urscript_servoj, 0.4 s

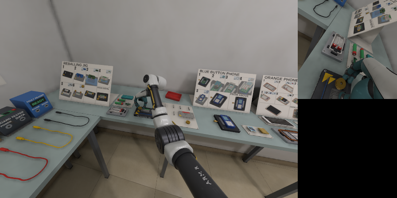R joints 77 3 55 30 -96 -42, 719 -173 40, 0 1 -100, 64 77 0, 27, tips 15 26 124, 24 68 126, 6 68 125, -10 40 66, -21 39 60. Torso joints 202. Base. Camera 172 -32 461, 80 -29 -53, -31 -95 5
servoj([1.3474, 0.0467, 0.9570, 0.5209, -1.6747, -0.7365])
rq_move(183)
set_thumb([0.015, 0.026, 0.124])
set_index([0.024, 0.068, 0.126])
set_middle([0.006, 0.068, 0.125])
set_ring([-0.010, 0.040, 0.066])
set_little([-0.021, 0.039, 0.060])
set_torso([0.202])
set_base([0.000, 0.000, 0.0000])

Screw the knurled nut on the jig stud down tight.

servoj([1.2959, 0.0295, 1.0622, 0.5079, -1.7121, -0.7001])
rq_move(184)
set_index([0.024, 0.067, 0.125])
